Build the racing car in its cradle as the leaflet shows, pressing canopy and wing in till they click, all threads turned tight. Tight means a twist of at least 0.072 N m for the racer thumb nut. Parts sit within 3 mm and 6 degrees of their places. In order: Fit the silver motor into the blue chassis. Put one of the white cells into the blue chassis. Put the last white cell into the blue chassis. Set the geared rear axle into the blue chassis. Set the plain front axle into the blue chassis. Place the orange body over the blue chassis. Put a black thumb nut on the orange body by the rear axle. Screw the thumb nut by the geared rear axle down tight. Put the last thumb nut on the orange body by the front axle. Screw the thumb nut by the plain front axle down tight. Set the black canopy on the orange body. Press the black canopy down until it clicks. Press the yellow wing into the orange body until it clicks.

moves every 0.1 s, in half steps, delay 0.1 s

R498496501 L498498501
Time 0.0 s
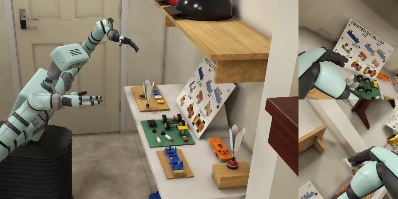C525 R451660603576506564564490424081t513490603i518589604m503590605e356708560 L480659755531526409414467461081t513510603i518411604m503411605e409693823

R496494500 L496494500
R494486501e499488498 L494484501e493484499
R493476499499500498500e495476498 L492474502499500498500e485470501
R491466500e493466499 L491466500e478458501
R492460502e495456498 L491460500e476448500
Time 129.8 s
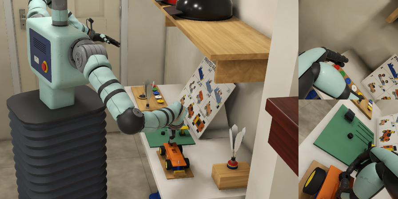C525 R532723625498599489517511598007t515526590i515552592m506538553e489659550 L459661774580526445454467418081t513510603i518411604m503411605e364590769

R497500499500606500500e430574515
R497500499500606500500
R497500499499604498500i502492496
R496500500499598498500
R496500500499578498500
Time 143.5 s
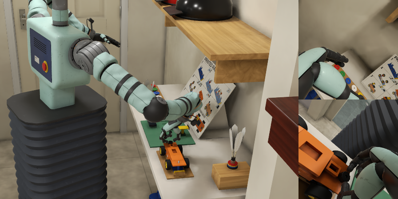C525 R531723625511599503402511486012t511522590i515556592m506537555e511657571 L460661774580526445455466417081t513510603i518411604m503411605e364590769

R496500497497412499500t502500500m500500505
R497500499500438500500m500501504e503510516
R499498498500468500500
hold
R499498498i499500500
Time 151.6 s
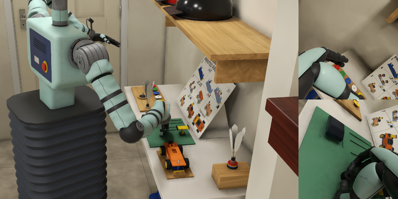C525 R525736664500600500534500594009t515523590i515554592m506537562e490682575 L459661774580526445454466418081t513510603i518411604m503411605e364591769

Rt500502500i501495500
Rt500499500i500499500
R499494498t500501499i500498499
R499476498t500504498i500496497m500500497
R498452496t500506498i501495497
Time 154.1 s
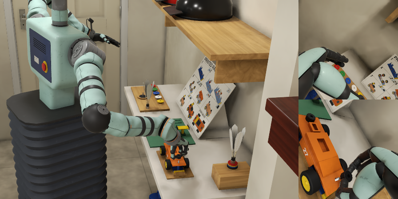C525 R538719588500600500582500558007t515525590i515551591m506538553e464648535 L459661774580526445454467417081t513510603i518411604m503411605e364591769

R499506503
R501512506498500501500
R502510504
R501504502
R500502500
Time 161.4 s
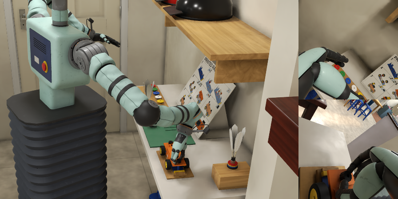C525 R537724589500600501441500419008t514524590i515553592m506537562e503655560 L459661774580526445454467417081t513510603i518411604m503411605e364591769

R500498500500572500500t501507497i501494497m500500497
R500496500500596500500t501507498i501494498m500500497
R499496498500608500500
R499496498500612500500m500500497e484496481
R499496498500612500500
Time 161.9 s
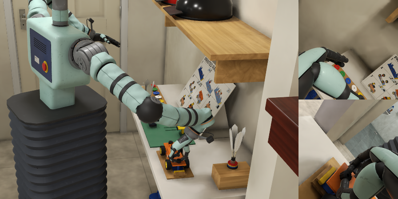C525 R537724590500600500402500480006t514525590i515552591m506537557e505652560 L460661774580526445454466418081t513510603i518411604m503411605e364591769

R499498498502614499500
R499498498502614499500m500500498
R499498498500612500500
R499498498500612500500
R499498498502614499500
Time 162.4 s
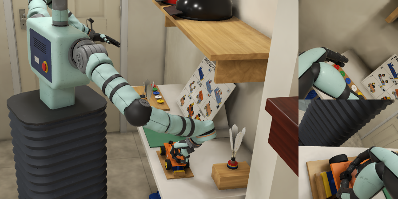C525 R538724590500600500435500576006t514525590i515552591m506537554e495650549 L460661774580526445454467418081t513510603i518411604m503411605e364590769

R498498496502614499500
R498496496500612500500
R496496497499604498500
R498498496499596498500e500420482
R499500498498578496500e550398507
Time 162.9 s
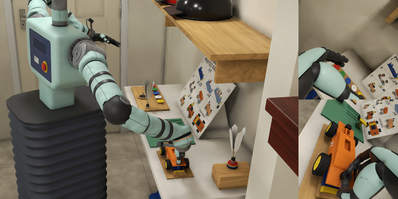C525 R538724589499600499534501594006t514526590i515552591m506537553e479641537 L459661774580526445454467417081t513510603i518411604m503411605e364590769

R494498505504548498500
R492496506506532499500
R496496500502530499500
R496496497499532498500
R497496499499532498500
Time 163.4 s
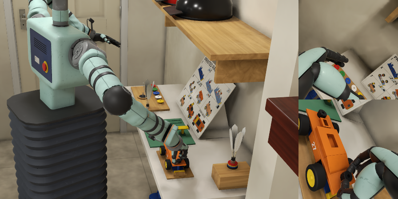C525 R538724589499600501575500566006t513526590i515552591m506537553e478635535 L460661774580526445454467417081t513510603i518411604m503411605e364591769

R497496499499530498500
R496498502498536501500
R496498502498566501500
R497498499497590499500
R497496499499580498500
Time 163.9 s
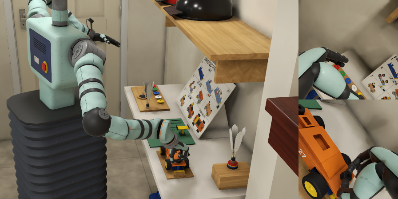C525 R538724589499600501595501531006t514526590i515552592m506537553e461657538 L460661774580526445454467417081t513510603i518411604m503411605e364591769

R496496502499556498500
R498496501497530499500
Rt503506498m500501499
hold
Rt502504499i500496498
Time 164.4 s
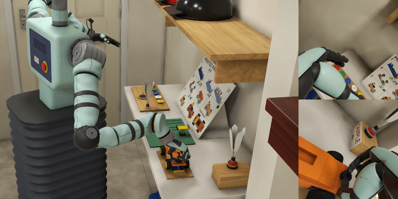C525 R537724589500600501599500486006t514526590i515552592m506537553e454674548 L459661774580526445454467417081t513510603i518411604m503411605e364591769

Rt501502499i500498498m500500501
R498496501500498500500t500501499i500498499
R498496501500494500500t500501500i500499500m500500501
R500496500500486500500t500499500i501500500m500500499
R500494500500472500500t500499500i500501500m500500499
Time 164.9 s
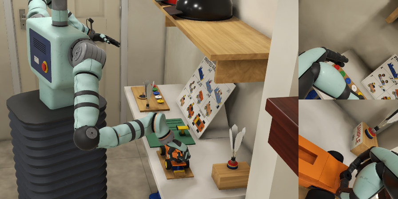C525 R537724589500600501599500489007t515525590i515553592m506538553e454673548 L459661774580526445454467417081t513510603i518411604m503411605e364591769

R501492502500452500500t500498500i500502500
R501494502500424500500t500497500i500502499
R500496500500410500500i500502500
R502496499502434499500t500499500i500502500m500499503
R502496499502464499500m500500505
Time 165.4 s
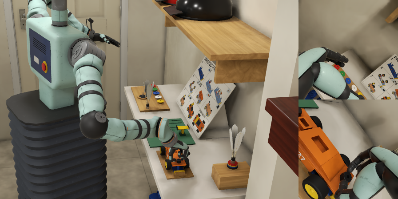C525 R537723589500600500591500542012t515522591i515555592m506538553e464652536 L459661774580526445454467417081t513510603i518411604m503411605e364591769

R500498500501476502500m500500505
R498496501501480502500t499500500m500500505
R498496501502480499500i499500500m500500505
R498496501502478499500m499499504
R500496500501478502500
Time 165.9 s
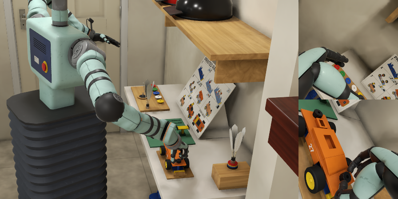C525 R538723589500600500576500565012t514522591i515557592m506537560e475637535 L459661774580526445454467417081t513510603i518411604m503411605e364591769

R496498502501478502500m500500501e564436527
R500498500500480500500e542460520
R502496499497478499500
R500496500498456501500
R496496497500426500500
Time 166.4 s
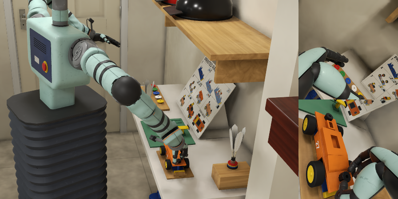C525 R538723589500600500561500579012t514522591i514557592m505537562e485627538 L460661774580526445454466418081t513510603i518411604m503411605e364591769

R497496499502404499500
R499498503502392499500
R500498504500388500500e563534543
R500496504498388501500
R499496503498388501500
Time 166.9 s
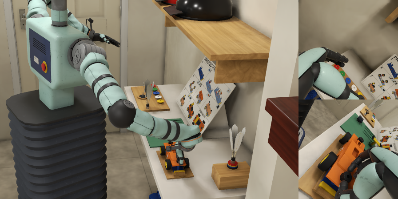C525 R538723589501600501478499597012t514522591i514557592m506537562e486648542 L459661773580526446455467417081t513510603i518411604m503411605e364590769

R497496499498388501500
R497494499497388499500
R496494497497388499500
R496496497496388500500
R497498499496388497500
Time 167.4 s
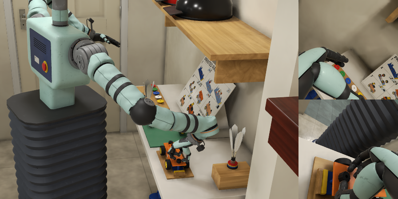C525 R537723590500600502404499528012t514522591i514557592m506537562e501652556 L460661774580526446455467417081t513510603i518411604m503411605e364590769

R499498498496388497500
R498498496496390497500
R498500496497402499500
R496500497497428499500
R496498497499456498500
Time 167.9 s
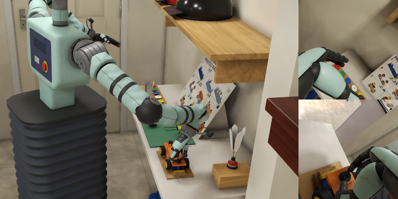C525 R537723590499600501426500432012t514522591i514557592m506537562e505654560 L460661774580526445454466417081t513510603i518411604m503411605e364590769

R499498498499480498500
hold
hold
hold
Rt501505500i501495500
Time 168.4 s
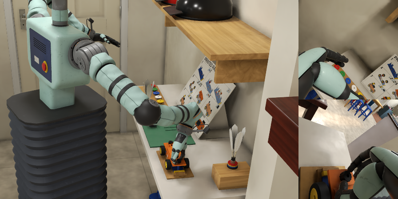C525 R537724590500600500442500419012t514522591i514557592m506537562e504655560 L460661774580526445454467417081t513510603i518411604m503411605e364590769

R499498498
Ri501495500
R499498498t500499499i500499499
Rt500501499i500497498m500500499
R499498498500504500500t501505498i501494497m500500497
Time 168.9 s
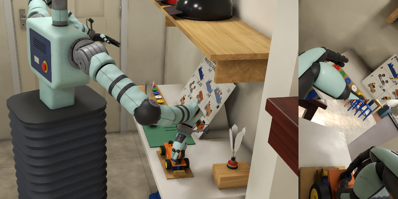C525 R537724589500600500442500419008t514524591i515553592m506537562e504655560 L459661774580526445454467418081t513510603i518411604m503411605e364590769

R497498499500522500500t501506497i501494497
R497498499500544500500t501507497i501493497m500500497
R500498500500572500500m500500497
R500496500500596500500
R500496500500608500500m500500497
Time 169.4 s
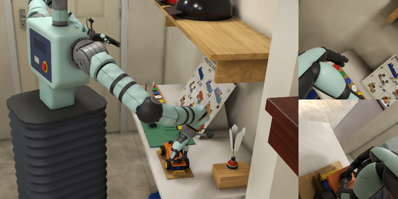C525 R537724589500600500413500451007t514525590i515552591m506537558e505653561 L460661774580526445454467418081t513510603i518411604m503411605e364590769

R500498500500612500500
R500498500502612499500
R500496500502614499500m500500498
R499496498500614500500
R499498498500614500500
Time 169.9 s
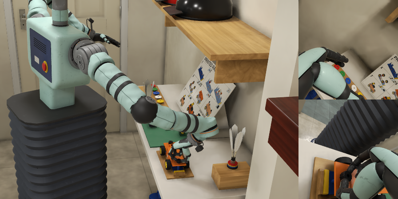C525 R538724590500600500415500552006t514525590i515552591m506537555e501650555 L460661774580526445454467418081t513510603i518411604m503411605e364590769

R501498497502612499500m500501498
R499496498502612499500
R498496496502614499500
R498498496502612499500
R499498498502602499500
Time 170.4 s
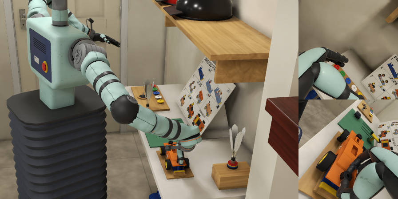C525 R538724589499600500505500600007t514525590i515552591m506538552e486643541 L460661774580526445454467418081t513510603i518411604m503411605e364590769

R497498499499592498500
R496500506500576500500
R495498509504550500500
R496496502504534498500
R498494496499530498500
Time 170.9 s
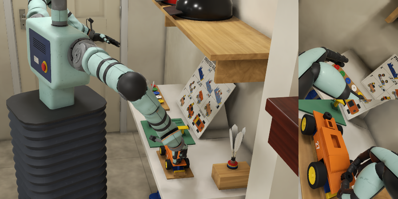C525 R538724590499600502568499574007t513525590i515551591m506538552e491623541 L459660773580526446455467417081t513510603i518411604m503411605e364590769

R497494495497530499500
R495494498498528501500t502506498i501495499
R496496497500526500500t501503499i500498500
R496496497500526500500m500500501
R497496499500542500500m500500502
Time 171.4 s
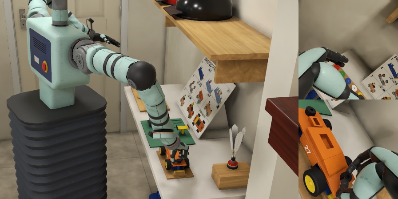C525 R538724589500600501585500552007t514525590i515552592m506538552e498616547 L459661774580526445454467417081t513510603i518411604m503411605e364590769

R500498500500572500500
R497498499498584501500m500499502e524514518
R493498499498564501500t501504498i501497498e532502527
R495498503498540501500i501496498m500500499e539492535
R498496501500528500500t501505498e543484544
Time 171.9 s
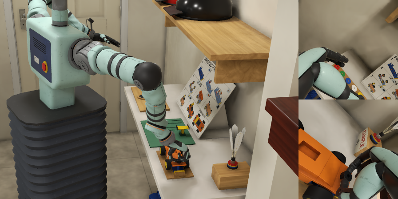C525 R537724589500600501600500497006t515526590i515552591m506537555e503618550 L459661774580526446455467417081t513510603i518411604m503411605e364591769

R499494498499516498500i501494498
Rt501506498
Ri501494497m500500499
R499496498500500500500t501507497i501493497
hold
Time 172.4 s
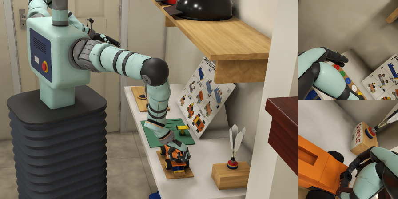C525 R537724589500600500599500487006t515526590i515552592m506538553e508616556 L460661774580526445454467417081t513510603i518411604m503411605e364590769

Rt501505498i501495498
R498496501500496500500t500502499i500499499
R498494501500490500500t500499500i500501500
R497488499500490500500t500498500i500502500
R499484498501490502500t500498500i500502500
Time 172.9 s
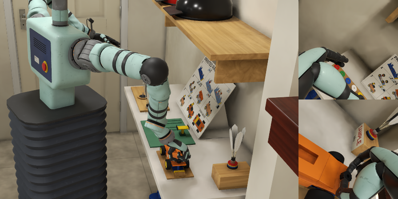C525 R538723589500600500600500491008t515525591i515553592m506537553e508615555 L460661774580526445454467417081t513510603i518411604m503411605e364590769

R500482500501476506500t500497500i500502499
R500484500499458512500t499498500i499503500m500499503e489468496
R500488500497436517500m500500505e491470500
R501492502496420520500m500500506e494474501
R500494500493414519500m500500505e500482504
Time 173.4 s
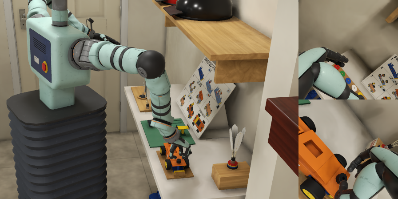C525 R538720589490599496595510531012t514522590i515556592m506537556e505609554 L459661774580526445454467417081t513510603i518411604m503411605e364591769

R501496502493414512500m500500504
R499498503496416506500m500500503
R498496501499420503500
R496496497500420500500e486524480
R497496499502416499500
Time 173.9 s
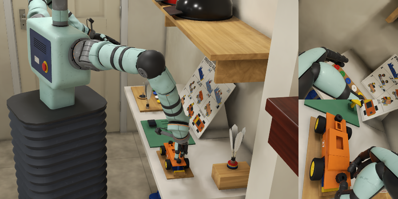C525 R538720589492598483543519588012t514522590i514556592m506537562e505609554 L460661774580526445454466418081t513510603i518411604m503411605e364591769

R497496499504414500500m500500501
R499498503507412501500
R497498504507412501500
R496496502507414501500
R496496502505426502500
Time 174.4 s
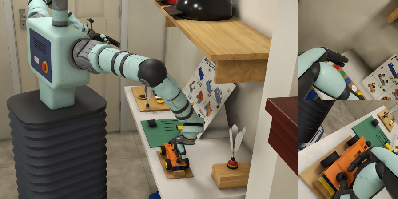C525 R538720589506599487463514592012t514522590i514556592m506537562e507616554 L460661774580526445455467417081t513510603i518411604m503411605e364591769

R498498501504442503500
R497496499501466502500
hold
hold
hold
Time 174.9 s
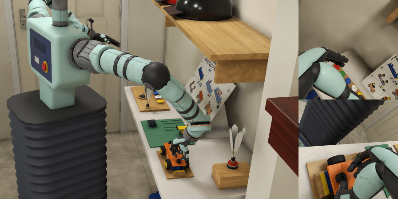C525 R538720589508599492433511573012t514522590i514556592m506537563e509620556 L460661774580526445454467417081t513510603i518411604m503411605e364591769

R498498501e497508499
R498498501500500500500e490518487 Le498504501
Re483526482
Re482528480 Le506494499
Re481528483
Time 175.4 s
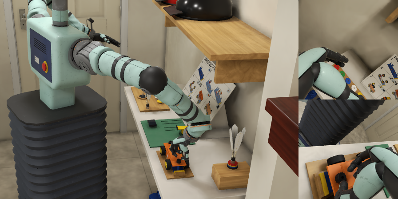C525 R538720590508599492433511573012t514522590i514556592m506537563e507623554 L460661774580526445454466417081t513510603i518411604m503411605e363591769

Re478534482 Le504498500
Re475540481
R498498501e477544484
Re470548483
Re469556486
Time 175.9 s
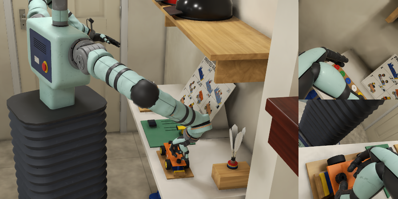C525 R538720590508599492433511573012t514522590i514557592m506537563e501633549 L460661774580526445454467418081t513510603i518411604m503411605e364590769

Re467564491
Re468568497
Re467574505
Re466578512
Re475564516
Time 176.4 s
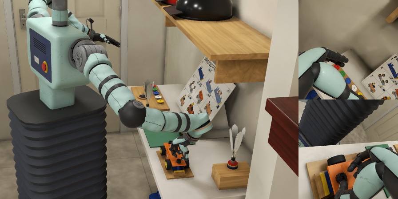C525 R538720589508599492433511573012t514522590i514557592m506537563e492650547 L460661774580526445454467417081t513510603i518411604m503411605e364590769

hold
hold
hold
R500498500500480500500
R497498499501456502500
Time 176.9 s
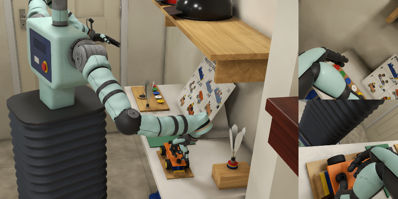C525 R538720590508599492431511572012t514522590i514557592m506537563e488658549 L460661774580526445454467417081t513510603i518411604m503411605e364590769

R498498501501434502500
R498498501502418504500e536502529
R497500499500410504500
R497502499500408504500
R497504499499406503500
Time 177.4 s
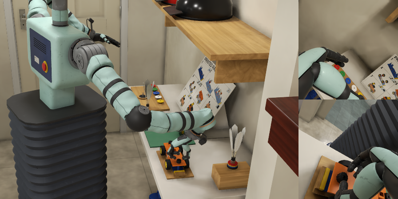C525 R538721590508600499401508509012t514522590i514557592m506537563e497658555 L460661774580526445455467417081t513510603i518411604m503411605e364590769

R497504499498406501500
R496504497500408500500e512494506
R496506497500412500500e506492499
R497504499500428500500e503492496
R497502499500450500500
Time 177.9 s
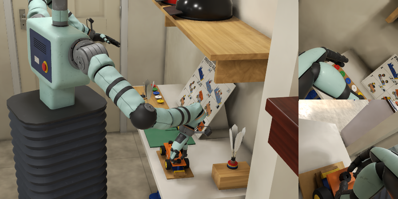C525 R537723590505600505429507430012t514522590i514557592m506537563e500658558 L460661774580526445454467417081t513510603i518411604m503411605e364591769

R499500498500474500500
hold
hold
Rt500503500i500497500
R497498499t501505500i501495500
Ri501495500
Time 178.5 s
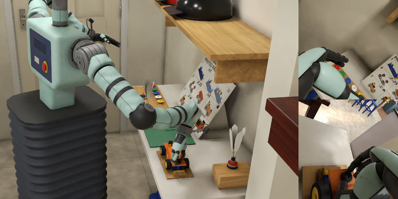C525 R537724589504600506442507419012t514522590i514556592m506537563e500658558 L460661774580526445454467417081t513510603i518411604m503411605e364591769

Rt500502500i500499500
Rt500500499i500498498m500500499
R497498499500504500500t500503498i500495497m500500497
R498498501500520500500t500506497i501493497
R498496501499542498500m500500497
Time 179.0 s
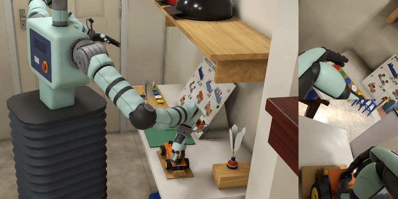C525 R537724589504600506441507420008t514524590i515553591m506537561e500658558 L460661774580526445454467417081t513510603i518411604m503411605e364591769

R500496500499572498500t501506498i501493498m500500497
R500496500500596500500t501506498
R498496501502608499500i501494498m500500497
R500496500502612499500i501494497
R500496500500614500500t501507497m500500498e475498476
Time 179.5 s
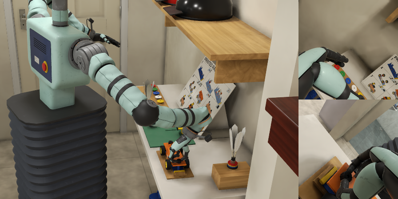C525 R537724590507600501402507479007t514525590i515552592m506537557e502654557 L460661774580526445454466418081t513510603i518411604m503411605e364591769

R500496500500614500500m500500498
R500498500502614499500m500500498
R501496497501614497500
R501496497501612497500
R499496498502612499500m500501499
